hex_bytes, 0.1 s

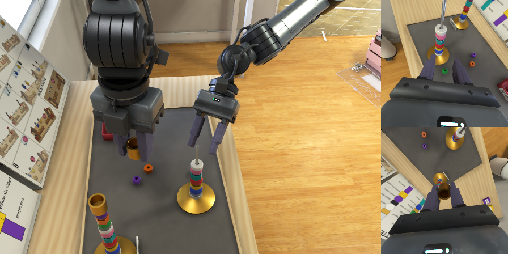R -91 453 398, 0 100 0, 95 0 -31, 29. L 30 625 559, -34 62 -71, -90 0 44, 43. Base. Camera 738, 0 71 70, 100 0 0

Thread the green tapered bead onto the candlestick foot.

800800800800800800FFF74683683680080080089C800800800
